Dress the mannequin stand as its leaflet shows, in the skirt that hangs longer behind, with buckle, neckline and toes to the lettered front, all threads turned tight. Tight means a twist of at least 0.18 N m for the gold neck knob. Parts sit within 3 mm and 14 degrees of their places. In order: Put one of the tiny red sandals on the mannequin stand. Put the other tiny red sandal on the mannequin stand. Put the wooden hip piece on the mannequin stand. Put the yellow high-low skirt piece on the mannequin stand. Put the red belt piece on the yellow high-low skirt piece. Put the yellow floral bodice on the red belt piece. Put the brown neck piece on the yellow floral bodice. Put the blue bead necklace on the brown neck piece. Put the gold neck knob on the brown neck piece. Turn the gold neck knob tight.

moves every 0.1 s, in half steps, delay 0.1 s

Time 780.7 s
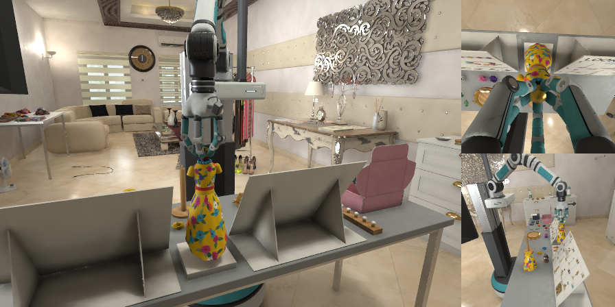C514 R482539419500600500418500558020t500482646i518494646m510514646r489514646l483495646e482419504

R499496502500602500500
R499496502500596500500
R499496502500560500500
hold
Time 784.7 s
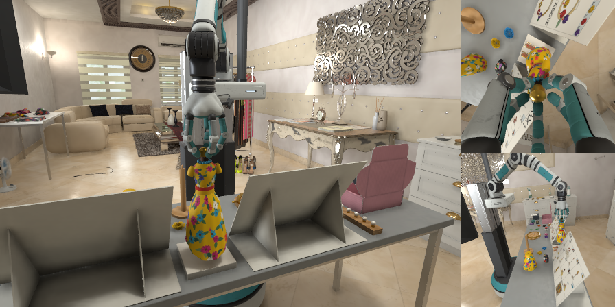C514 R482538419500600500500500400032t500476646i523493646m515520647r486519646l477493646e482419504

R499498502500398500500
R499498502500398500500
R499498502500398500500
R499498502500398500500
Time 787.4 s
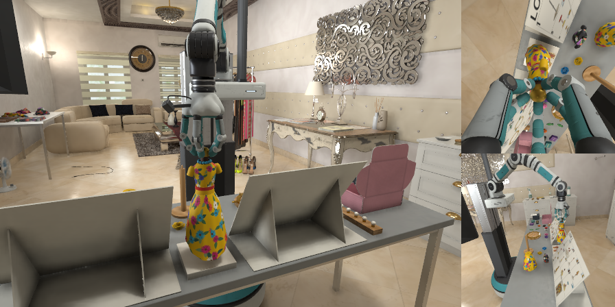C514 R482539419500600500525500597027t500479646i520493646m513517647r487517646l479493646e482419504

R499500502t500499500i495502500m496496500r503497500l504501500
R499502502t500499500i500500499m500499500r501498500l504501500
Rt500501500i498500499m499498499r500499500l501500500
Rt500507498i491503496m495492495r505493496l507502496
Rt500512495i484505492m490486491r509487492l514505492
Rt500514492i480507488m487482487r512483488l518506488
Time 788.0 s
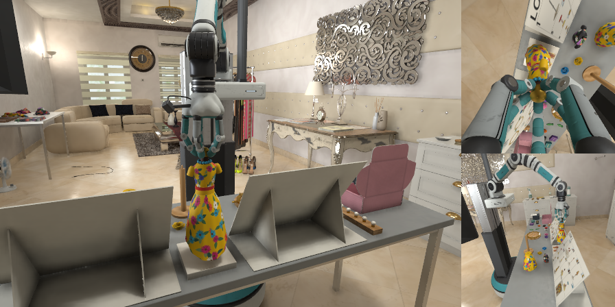C514 R482539419500600500524500597022t500480647i518494647m511515647r489515647l483494646e482419504

R499500502500508500500l518506489
R499498502500544500500t500511494i484506490m490485490r510486490l515505491
R499498502500582500500t500509495i486505492m492487492r508488492l512504493
R499498502500598500500
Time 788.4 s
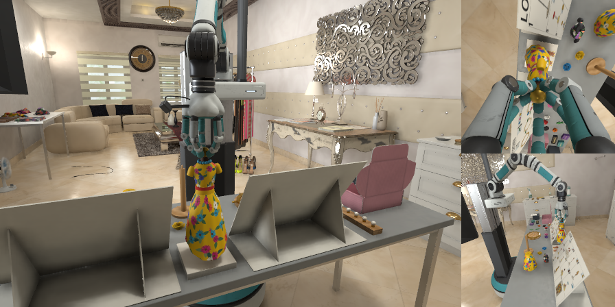C514 R482539419500600500546500589021t500481646i517494646m510515646r490515646l483495646e482419504

R499498502500602500500t500511495i484506491m490485491r509486491l514505492
R499498502500602500500t500513493i482507489m489484489r510484489l517505490
R499498502498602499500r510483489
R499498502498602499500i482508489
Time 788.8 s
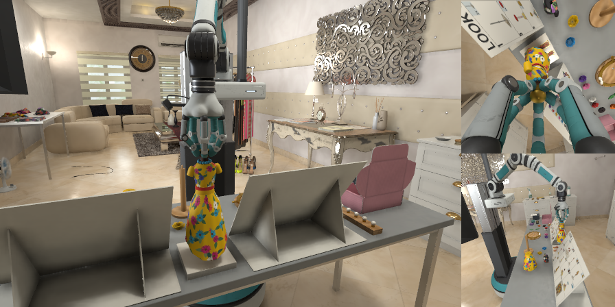C514 R482539419500600500595500532021t500481646i517494646m510515646r490515646l483494646e482420504

R499498502500602500500
R499498502500602500500
R499498502500602500500
R499498502500602500500
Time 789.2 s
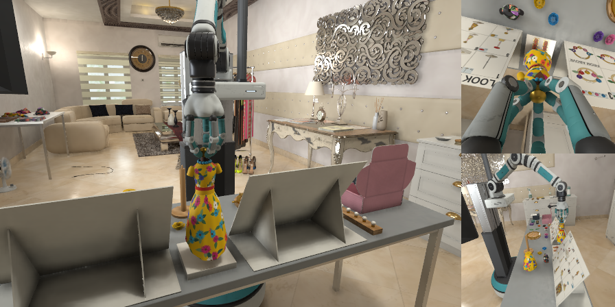C514 R482539419500600500590500456021t500481646i517494646m510515646r489515646l483494646e482419504

R499498502500604500500
R499498502500604500500
R499498502500602500500
R499498502500602500500
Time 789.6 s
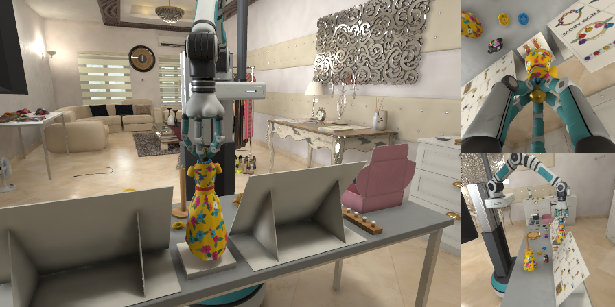C514 R482539419500600500533500406020t500481646i517494646m510515646r489515646l483494646e482419504

R499498502500602500500
R499498502500602500500
R499498502500602500500
R499498502500602500500
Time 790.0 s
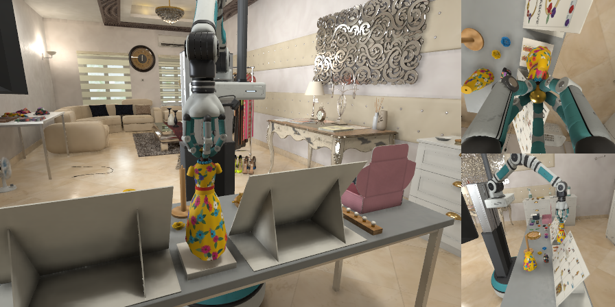C514 R482539419500600500458500409020t500481646i517494646m510515646r489515646l483494646e482420503

R499498502499602502500
R499496502499602502500
R499496502498602499500
R499498502498602499500
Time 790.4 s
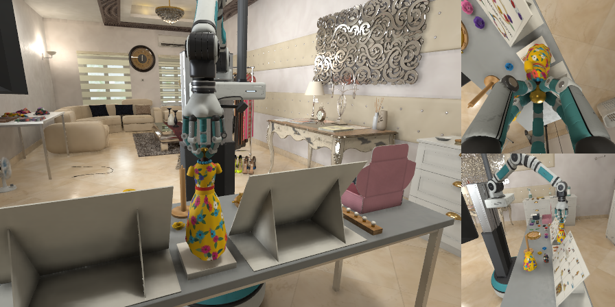C514 R482539419500600500410500456020t500481646i517494646m510515646r489515646l483494646e482420503

R499496502500602500500t500514493m490483489l517507491
R501496503500602500500
R499498502500604500500
R499498502500604500500
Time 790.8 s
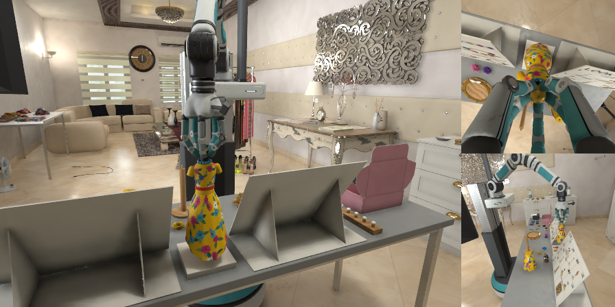C514 R482539419500600500409500541021t500481646i517494646m510515646r490515646l483495646e482419504

R499498502500602500500
R499498502500602500500
R499496502500594500500
R499496502499558502500
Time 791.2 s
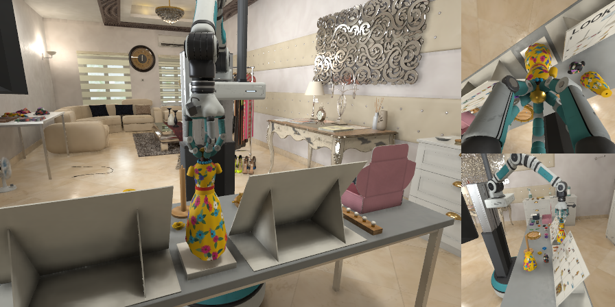C514 R482539419500600501463500593021t500481646i517494646m510515646r490515646l483495646e482420503

R499498502499522502500
Rt499511494i484508491m491485491r508485491l514504492
Rt499509495i487507492m493488492r506487492l511503493
Rt500507496i490505494m495490494r505490494l509503495
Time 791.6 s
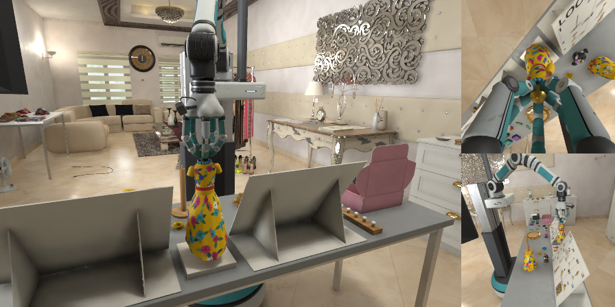C514 R482539419500600500480500598021t500481646i517495646m510515647r489515646l483495646e482420504

Rt500503499i496502498m498496498r502497498l503501499
Rt500501500i500499500m501500500r501500500l500501500
Rt500499500i500499500r500501500l499500500
R499498502i501500500m501500500
Rt500499499i501500499
Rt500497499i503499499m502502499r499502499l498499499
Rt500496499i504498499m503503499r498503499l496499499
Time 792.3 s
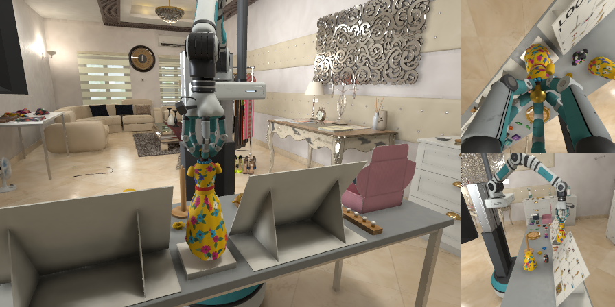C514 R482539419500600500480500598025t500479646i519494646m511517647r488517647l481494647e482420503

Rt500498500i503499500l496499500
Rt500499501
R501498503500492500500i501500501r499501501
R501498503500456500500
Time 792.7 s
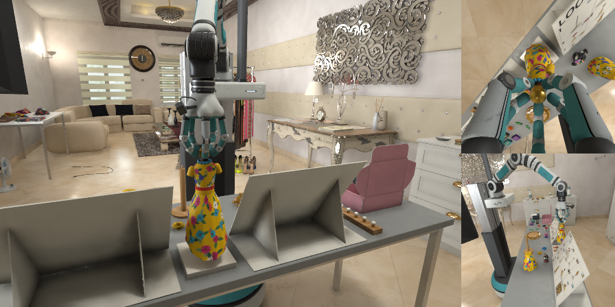C514 R482539419500600500479500598032t500476646i522493646m514520646r486520646l477493646e482420503

R499498502500420500500
R499498502500402500500
R499498502501398498500
R499498504501400498500
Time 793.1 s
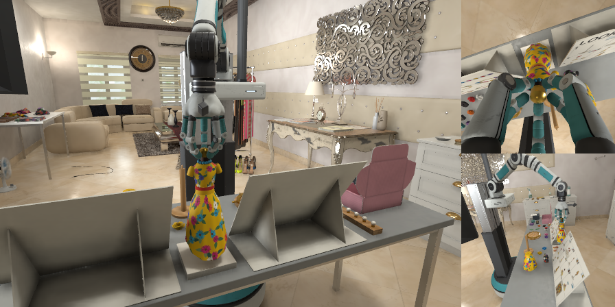C514 R482539419499600500427499569033t500476647i523493647m514520646r486520647l477493646e482420503

R499498504500400500500
R499498502498398499500
R499498502500398500500
R499498502500400500500
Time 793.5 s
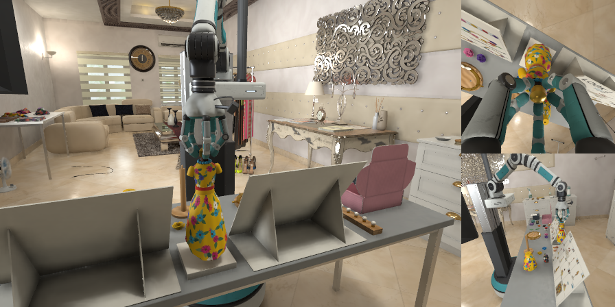C514 R482539419500600500400500499033t500476647i523493647m514520646r486520647l477493646e482419504

R501498503500400500500
R499498502500398500500
R499498502500398500500
R499498504500400500500
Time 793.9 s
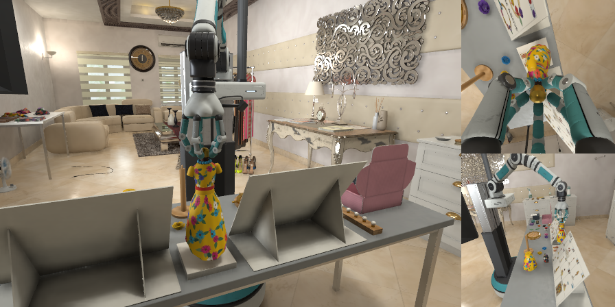C514 R482539418500600500429500430033t500476647i523493647m514520646r486520647l477493646e482419504

R499498504500400500500
R499498502500398500500
R499498502500398500500
R499498502502400501500
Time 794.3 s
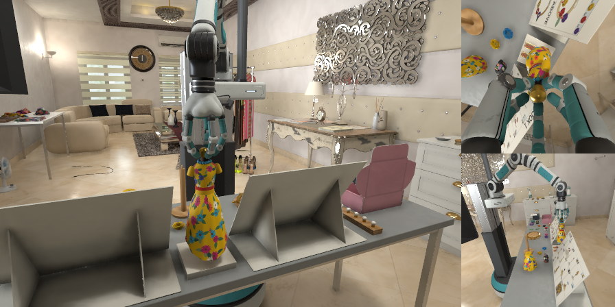C514 R482539419500600500498500400033t500476647i523493647m514520646r486520647l477493646e482419504

R499498502500400500500
R501498503500398500500
R499498502500398500500
R499498502500398500500
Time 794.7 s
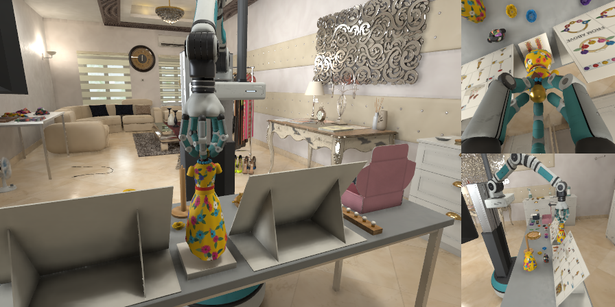C514 R482539419500600500568500427033t500476647i523493647m514520646r486520647l477493646e482419504

R499498502500400500500
R499498502500400500500
R499498502500398500500
R499498502500402500500
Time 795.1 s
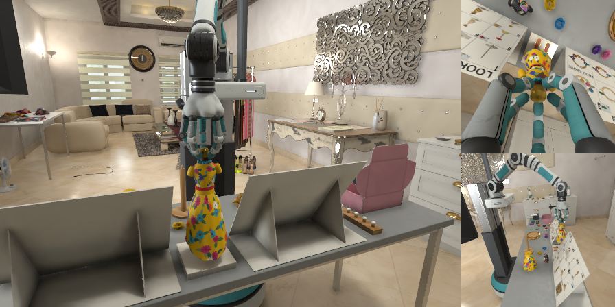C514 R482539419500600500600500495033t500476647i523493647m514520646r486520647l477493646e482420503

R499498502500434500500
R501498503498474499500
hold
R499496504500500500500
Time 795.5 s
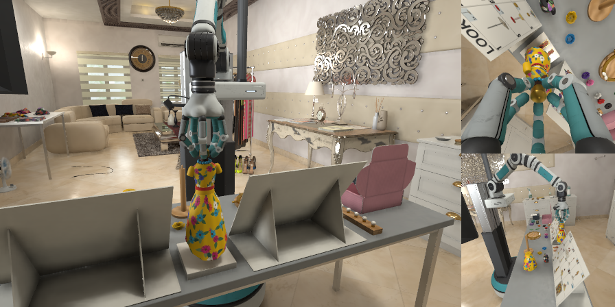C514 R482539419500600500594500534033t500476647i523493647m514520646r486520647l477493646e482420504

R499498504
Rt500501500i499500500r500498500
R499498502t500505500i496501500m498497501r503496500l504501501
Rt500505500i495502500r503495500
Rt500505500i495502500m497496500r503495500l505501500
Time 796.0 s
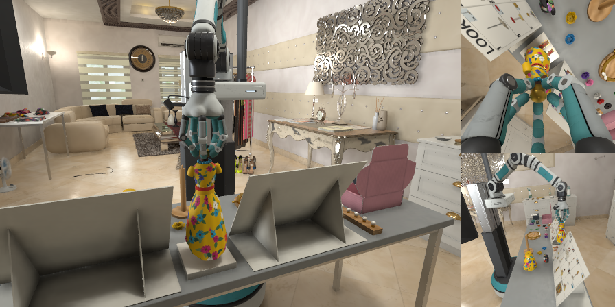C514 R482539419500600500594500534028t500479647i521493647m513519647r487518647l478493647e482419504

Rt500501500i495502500m496495500r503495500l506501500
Ri499500499m496495499r501499499l506502499
Rt500503498i496501498m498497498r503496498l503501498
Rt500509496i489504494m494491494r507491494l510503494
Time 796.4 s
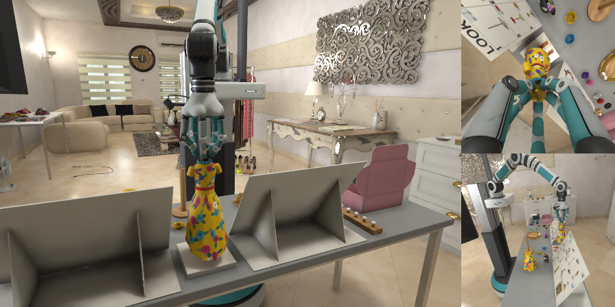C514 R482539419500600500594500534024t500480647i519494647m511516648r489516647l482494648e482419504

Rt500514493i482506490m490485490r511485490l517506490
Rt500515492i480507488m488483488r512483488l519507488
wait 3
Rm489483488
R499500502
hold
hold
R499500502500544500500
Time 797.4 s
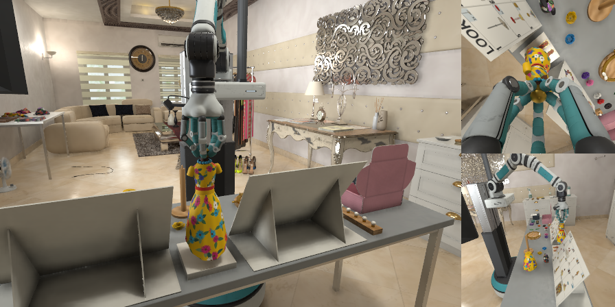C514 R482539419500600500594500534020t500482646i517495647m511515647r490514647l483494646e482420503

R499500502500586500500
R499500502500602500500
R499500502500604500500
R499498502500604500500
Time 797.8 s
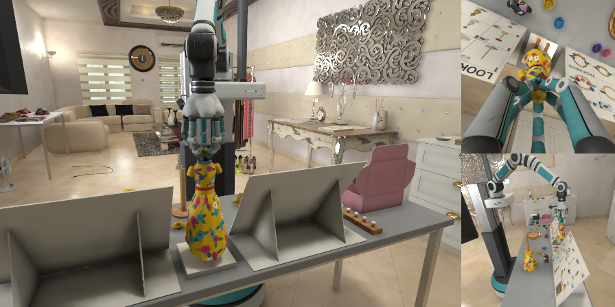C514 R482539419500600500596500473020t500482646i517495647m511515647r490514646l483494646e482420503

R499498502500602500500
R499500502500602500500
R499498502500604500500
R499498502500604500500
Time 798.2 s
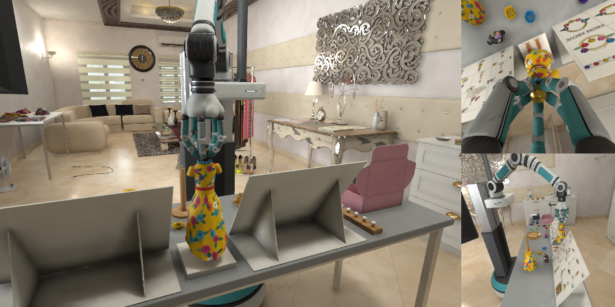C514 R482539419500600500549500413020t500482646i517494647m511515647r490514646l483494646e482420503

R499498502500602500500
R501498503500602500500
R501498503499604502500m490482488r510483489l517507489
R499498502499604502500
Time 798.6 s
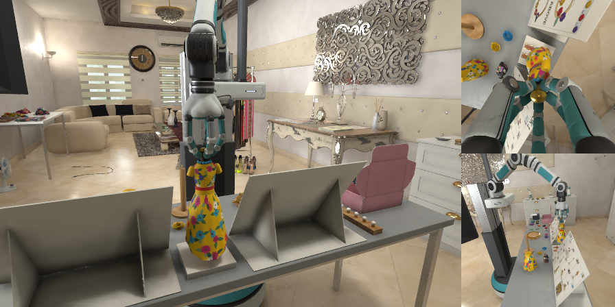C514 R482539419500600500474501404020t500482646i517494647m511515647r490515646l483495646e482420503

R499498502498604499500
R499498502498588499500
R500498500500546500500i481508488m488484488r508481488l518504489
R500498500500514500500
